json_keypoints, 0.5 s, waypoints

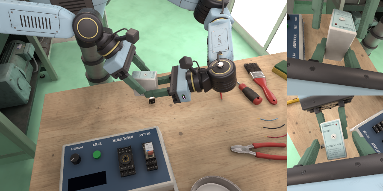R 441 185 1082, 24 55 -80, 93 -36 4, 75. L 450 202 1047, -32 -88 -36, -93 36 -5, 38. Camera 835 123 1487, -63 10 -77, 20 98 -4
{"right": {"points": [411.9, 118.3, 1177.8, 396.8, 201.6, 1080.3, 485.8, 167.5, 1084.0]}, "left": {"points": [488.3, 307.7, 1090.1, 423.1, 212.6, 1046.0, 476.8, 192.0, 1048.7]}}

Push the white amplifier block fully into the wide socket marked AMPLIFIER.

{"right": {"points": [413.8, 124.0, 1169.9, 417.6, 200.3, 1073.3, 469.2, 180.5, 1075.5]}, "left": {"points": [488.1, 307.7, 1090.4, 427.6, 210.8, 1046.7, 472.0, 193.7, 1049.0]}}
